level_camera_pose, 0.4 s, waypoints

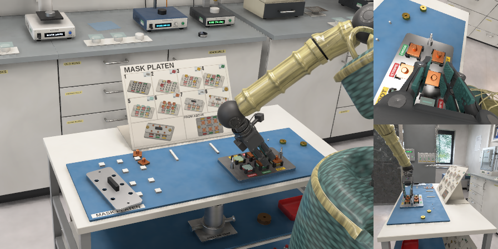R 311 897 1533, 58 77 27, 42 1 -91, 29. Camera 963, 3 46 89, 100 -6 0
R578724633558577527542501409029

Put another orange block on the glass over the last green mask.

R578725633558577527542501409044
